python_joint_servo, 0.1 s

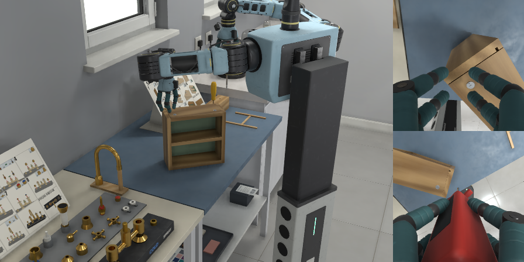R joints 100 18 -82 98 -79 100 -8, 412 -6 1295, 0 -1 -100, -1 -100 1, 21, tips 18 -19 130, 19 19 130, -19 16 130, -19 -16 130. L joints 81 61 -93 105 83 -81 168, 461 268 1111, 0 0 -100, 54 -84 0, 25, tips 19 21 131, 19 -20 131, -19 -21 131, -19 21 131. Torso joints 925. Base. Camera -1110 1194 1869, 75 -51 -43, -56 -83 0
right.servo_j([1.741, 0.323, -1.437, 1.713, -1.384, 1.743, -0.141])
right.gripper.move(0.021)
right.move_thumb(0.018, -0.019, 0.130)
right.move_index(0.019, 0.019, 0.130)
right.move_middle(-0.019, 0.016, 0.130)
right.move_ring(-0.019, -0.016, 0.130)
left.servo_j([1.407, 1.056, -1.618, 1.837, 1.443, -1.409, 2.940])
left.gripper.move(0.025)
left.move_thumb(0.019, 0.021, 0.131)
left.move_index(0.019, -0.020, 0.131)
left.move_middle(-0.019, -0.021, 0.131)
left.move_ring(-0.019, 0.021, 0.131)
torso.move(0.925)
base.move(0.000, 0.000, 0.000)

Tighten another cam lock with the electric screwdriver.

right.servo_j([1.746, 0.124, -1.448, 1.586, -1.398, 1.712, -0.065])
right.gripper.move(0.007)
right.move_thumb(0.017, 0.007, 0.118)
right.move_index(0.023, -0.020, 0.105)
right.move_middle(-0.015, -0.023, 0.103)
right.move_ring(-0.016, 0.023, 0.102)
left.servo_j([1.407, 1.057, -1.618, 1.841, 1.443, -1.409, 2.943])
left.gripper.move(0.024)
left.move_middle(-0.019, -0.020, 0.132)
